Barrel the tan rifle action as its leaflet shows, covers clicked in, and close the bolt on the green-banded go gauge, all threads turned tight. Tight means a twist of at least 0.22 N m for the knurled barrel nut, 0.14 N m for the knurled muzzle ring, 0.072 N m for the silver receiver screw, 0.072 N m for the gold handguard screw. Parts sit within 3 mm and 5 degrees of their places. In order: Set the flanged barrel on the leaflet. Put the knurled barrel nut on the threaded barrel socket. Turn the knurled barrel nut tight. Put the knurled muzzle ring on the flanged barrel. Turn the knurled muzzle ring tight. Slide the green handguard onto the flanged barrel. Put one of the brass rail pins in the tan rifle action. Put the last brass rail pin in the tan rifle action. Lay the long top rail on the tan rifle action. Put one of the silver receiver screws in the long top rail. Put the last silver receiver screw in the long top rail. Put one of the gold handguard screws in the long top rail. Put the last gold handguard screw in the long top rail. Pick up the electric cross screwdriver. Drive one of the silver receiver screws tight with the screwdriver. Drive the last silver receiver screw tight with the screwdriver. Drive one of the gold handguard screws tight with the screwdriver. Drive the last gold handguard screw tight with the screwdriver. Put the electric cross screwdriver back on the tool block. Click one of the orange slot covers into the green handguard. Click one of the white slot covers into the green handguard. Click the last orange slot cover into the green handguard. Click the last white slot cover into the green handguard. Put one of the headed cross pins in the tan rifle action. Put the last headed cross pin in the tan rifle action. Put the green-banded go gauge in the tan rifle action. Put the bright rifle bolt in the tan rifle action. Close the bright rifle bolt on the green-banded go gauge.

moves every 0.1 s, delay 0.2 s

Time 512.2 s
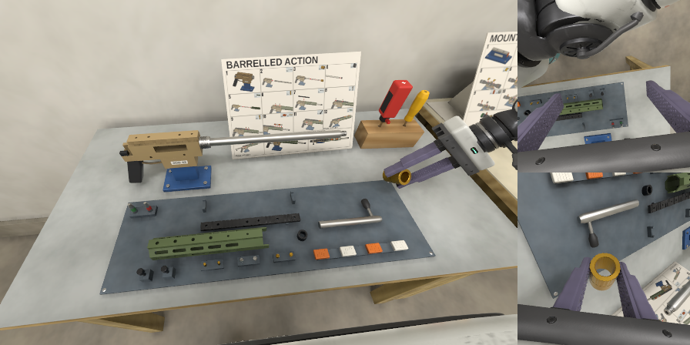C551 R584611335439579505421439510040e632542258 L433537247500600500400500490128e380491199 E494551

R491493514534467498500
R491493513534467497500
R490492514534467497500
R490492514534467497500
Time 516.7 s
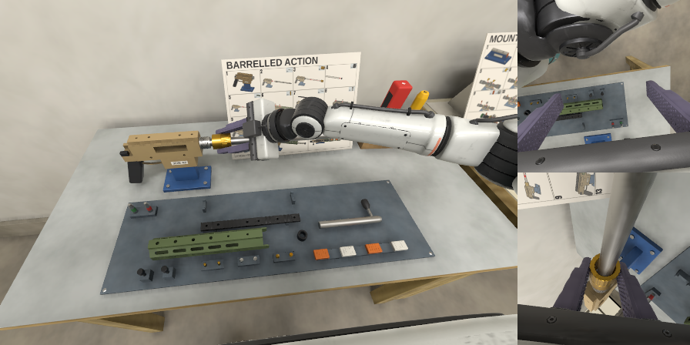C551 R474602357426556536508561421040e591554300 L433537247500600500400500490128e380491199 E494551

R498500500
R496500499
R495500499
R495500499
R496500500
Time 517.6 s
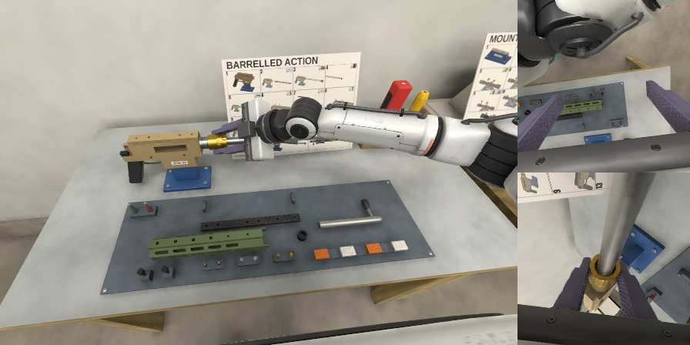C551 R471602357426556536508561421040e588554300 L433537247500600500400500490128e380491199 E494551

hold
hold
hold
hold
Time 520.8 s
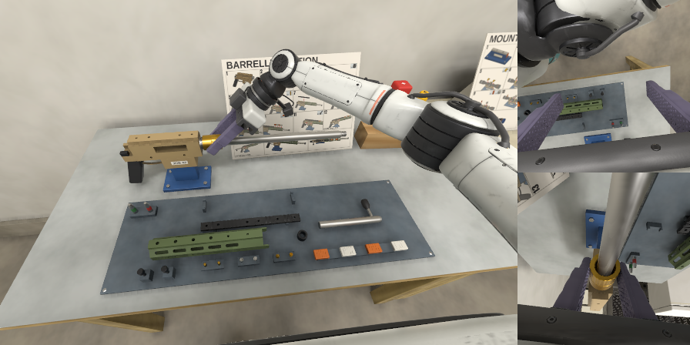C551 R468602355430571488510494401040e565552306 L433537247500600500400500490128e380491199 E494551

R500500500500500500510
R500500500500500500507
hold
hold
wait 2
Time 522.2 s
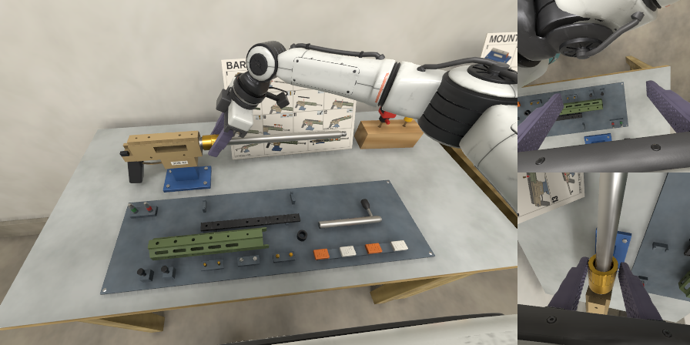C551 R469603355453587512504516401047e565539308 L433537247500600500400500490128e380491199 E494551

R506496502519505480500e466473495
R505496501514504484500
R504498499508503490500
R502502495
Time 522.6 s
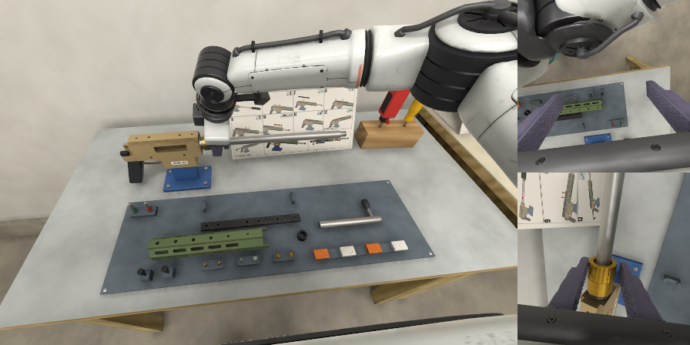C551 R472601356486589543507544411047e553525307 L433537247500600500400500490128e380491199 E494551

R500513500
R498530511500500500500
R497544519
R497549522
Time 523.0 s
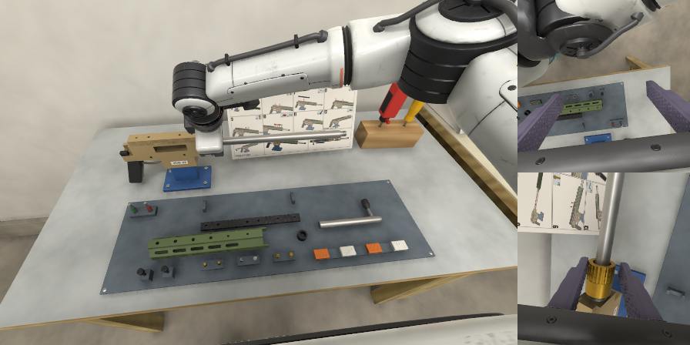C551 R473602356495586550508551414048e547523307 L433537247500600500400500490128e380491199 E494551

R498536520
R499514516
R499490506e499494500
R500469490e509475501
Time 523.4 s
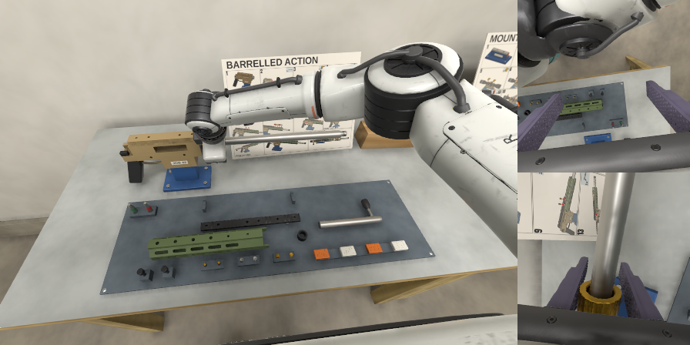C551 R472619366495587550509550414047e541537306 L433537247500600500400500490128e380491199 E494551

R502457480
R503453477
R503465479
R502487483
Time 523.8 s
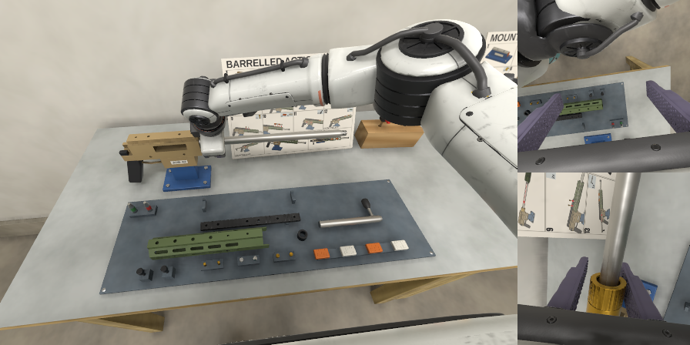C551 R472608363494586551509551414048e545528306 L433537247500600500400500490128e380490199 E494551

R501512493
R499532509
R498544519e486527501
R497548522e484530499
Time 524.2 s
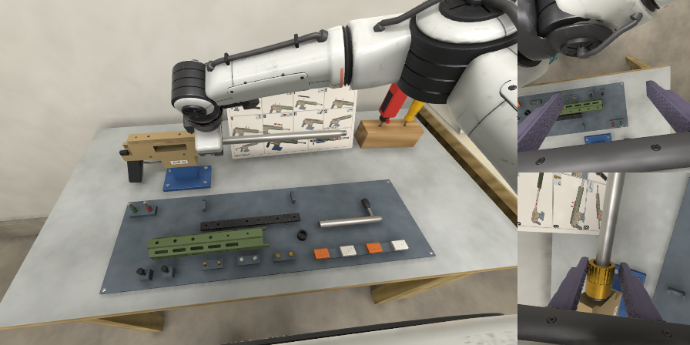C551 R473602356494586551508551415048e548524307 L433537247500600500400500490128e380490199 E494551

R498536520
R499515516
R499490506
R500468490
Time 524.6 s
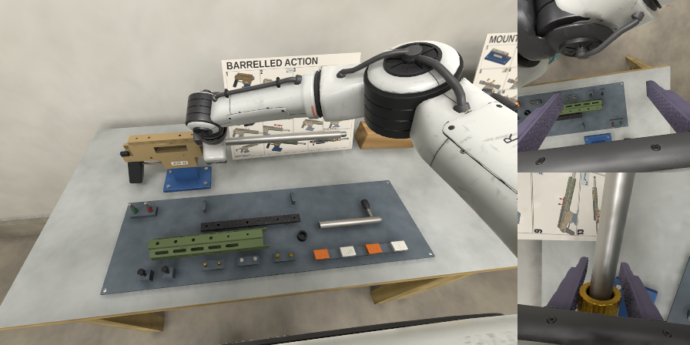C551 R472619366495586550509550414047e542536306 L433538247500600500400500490128e380491199 E494551

R502457480
R503453477e513466500
R503466479e509474499
R502487483e505487499
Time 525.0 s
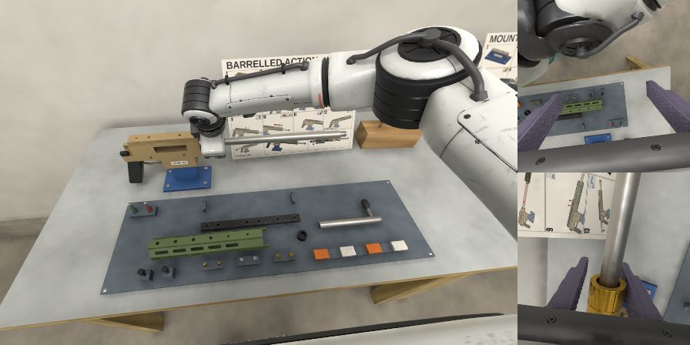C551 R472609362494586550509551414048e545530307 L433537247500600500400500490128e380491199 E494551

R501512493
R499532510
R498544519
R498548522
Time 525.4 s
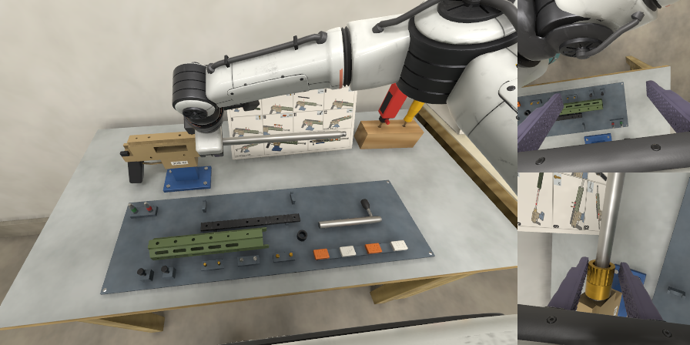C551 R473604357494586551508551415048e546526307 L433537247500600500400500490128e380491199 E494551

R498536520
R499514516
R500489507e498493500 Le500500499
R501469491e508477502
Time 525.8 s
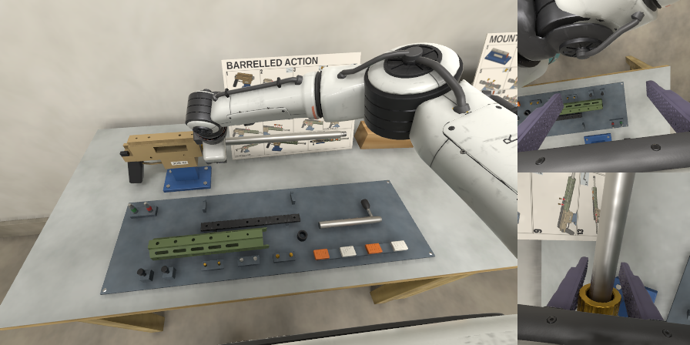C551 R472619366495587550508550414047e542536306 L433537247500600500400500490128e380491199 E494551

R502457480e513469502
R503453477e514467500
R503465479
R502487483
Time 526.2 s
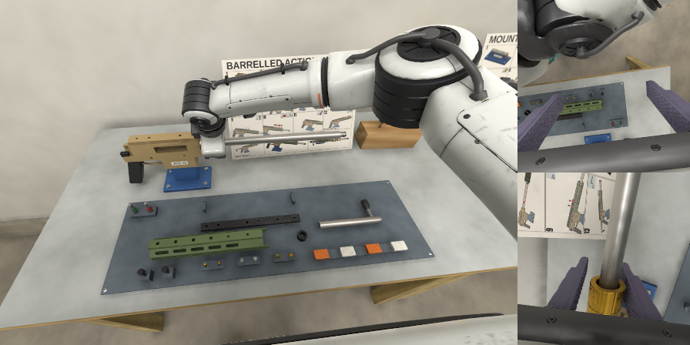C551 R472609362495586550509551414048e544529307 L433538247500600500400500490128e380491199 E494551

R501512493
R499532509
R498544519
R498548522
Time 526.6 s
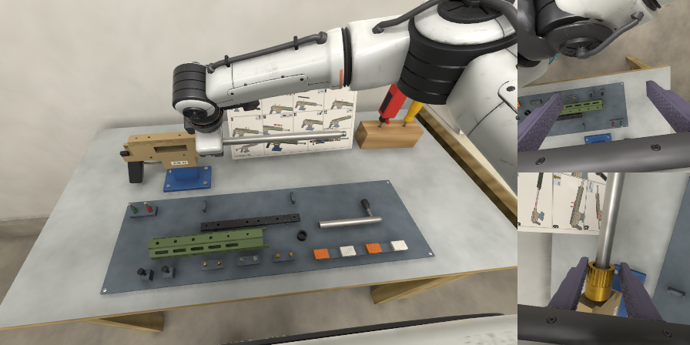C551 R473604357494586551508551415048e546526307 L433537247500600500400500490128e380491199 E494551

R498536520e484524498
R498516517
R499492507
R501468491
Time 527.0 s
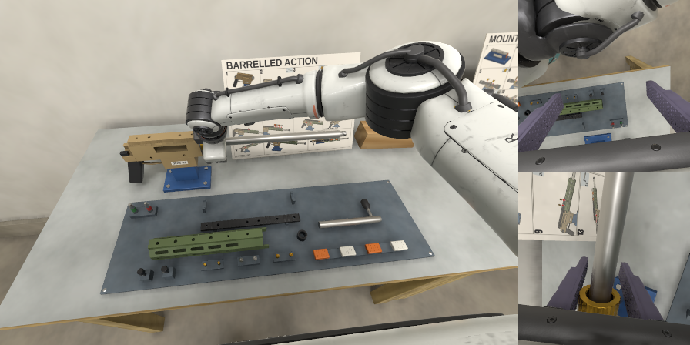C551 R472619366495587550508550414047e541536306 L433537247500600500400500490128e380491199 E494551

R502456480
R503451476
R502461479e510472499
R501482487
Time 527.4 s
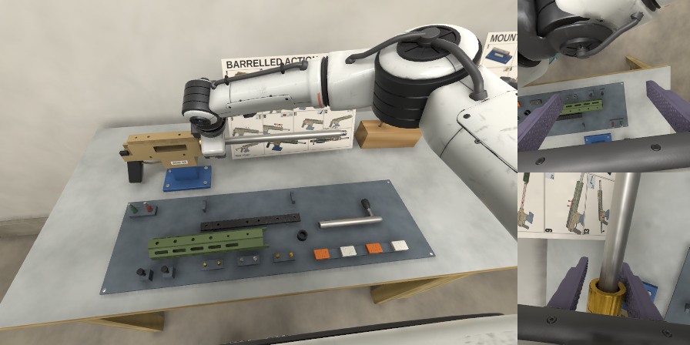C551 R473607361495586551509551414048e546526306 L433537247500600500400500490128e380490199 E494551

R501496493502500500500
R500502498507500500500
R498503502515501501500
R497502503523501502500
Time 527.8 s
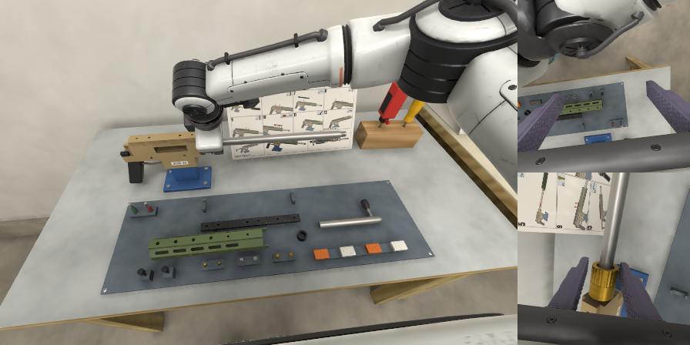C551 R473601357494585552508552415047e548522306 L433538247500600500400500490128e380491199 E494551

R497501502524500503500
R497500501519499502500
R499500501512500501460
R500500501505500501460
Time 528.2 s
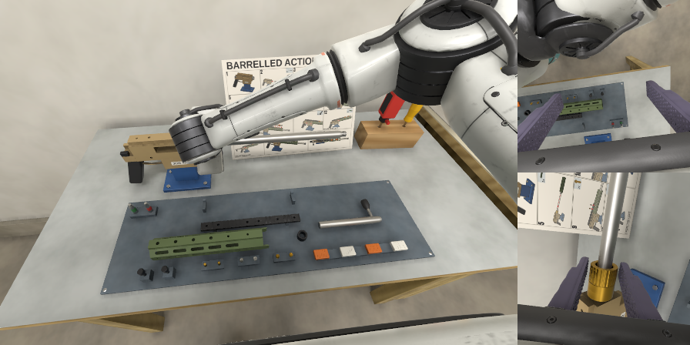C551 R472601358493566575506575434047e544523306 L433538247500600500400500490128e380491199 E494551

R500500500501500500460
hold
R500501499500500500490
R500501499500500500490
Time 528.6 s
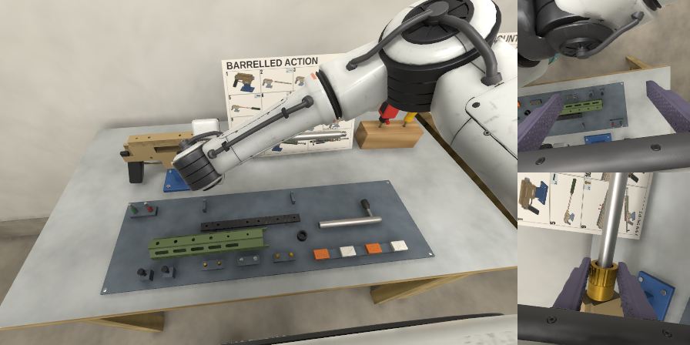C551 R472601358492557582505582443039e542525306 L433538247500600500400500490128e380491199 E494551

R500501499500500500490
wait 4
R500501499497500500500
R500501499495500499500e501494499
R500501499491500499500
R500502499487500499500
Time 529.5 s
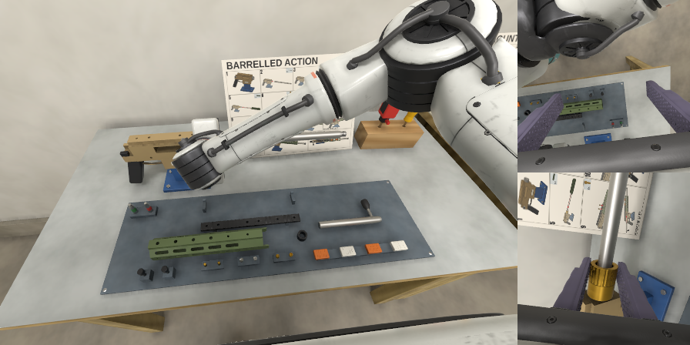C551 R472601358492559580506581441040e542524306 L433537247500600500400500490128e380491199 E494551

R500503499484500498500
R500502499482500498500
R500503499480500498500
R500502498481500498500
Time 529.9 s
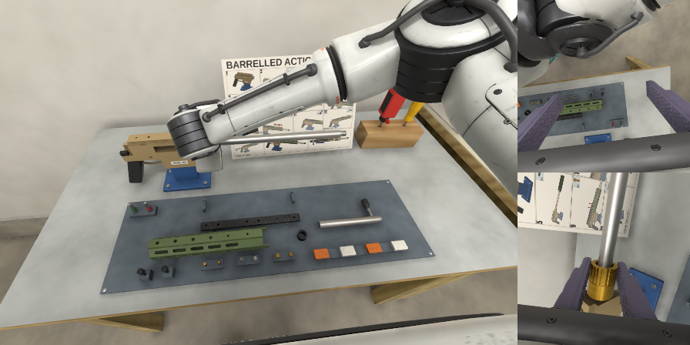C551 R472601357493573568507568427039e544522306 L433537247500600500400500490128e380491199 E494551

R500501498482500499500
R500500498482500499500
R500500498483500498500
R500500498487500499500
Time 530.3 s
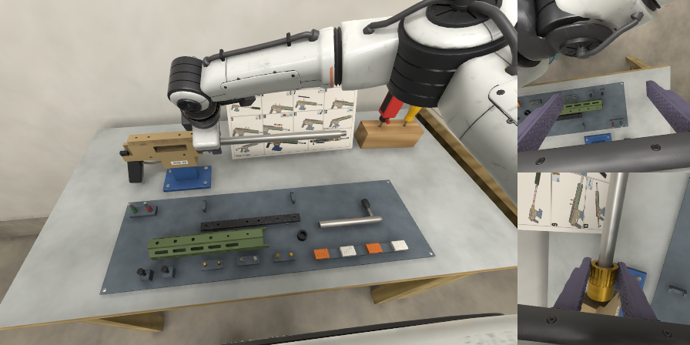C551 R472602357495589545509545411040e545524306 L433537247500600500400500490128e380490199 E494551

R500500498491500499500
R500500499493500499500
R500500499
hold
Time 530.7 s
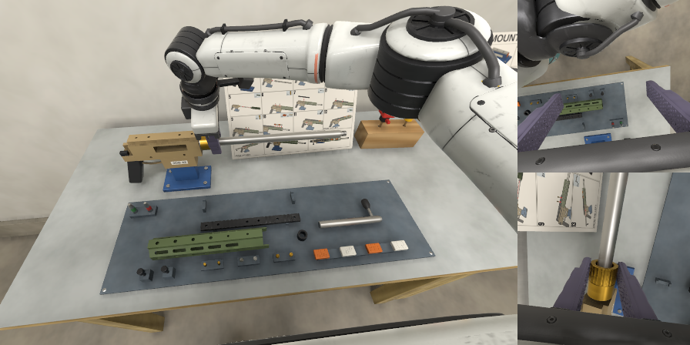C551 R472602356497596527509527404039e541528306 L433537247500600500400500490128e380490199 E494551

hold
R500500499499500500515
hold
hold
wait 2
